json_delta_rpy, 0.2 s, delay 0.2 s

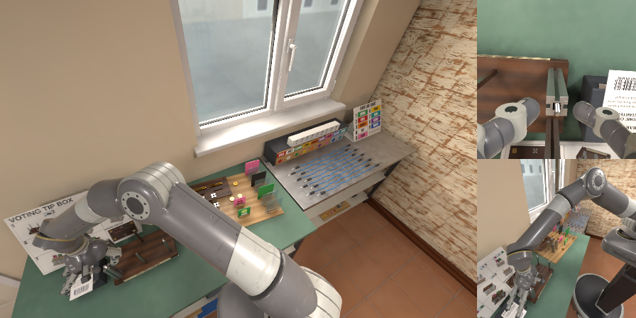R 326 617 167, -1 3 -100, -33 94 3, 34, tips 0 -30 176, 30 122 160, 0 28 178, -30 121 160. Base. Camera 21 144 963, 71 -11 -70, -15 -99 0

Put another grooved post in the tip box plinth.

{"arm": {"position": {"x": 6.0, "y": -12.0, "z": 9.1}}}
